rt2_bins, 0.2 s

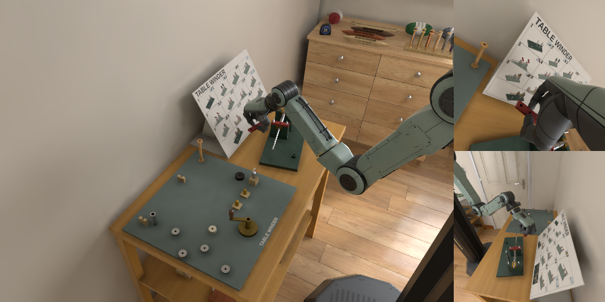R 610 -312 118, -3 -14 -99, 86 -50 4, 5, tips 22 39 128, 25 71 130, 8 54 76, -13 52 67. Base. Camera 332 761 976, 26 -70 -66, -94 -34 -2

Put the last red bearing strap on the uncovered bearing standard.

0 119 106 135 128 128 89 255 128 128 128 128 128 128 128 128 128 128 128 128 128 128 128
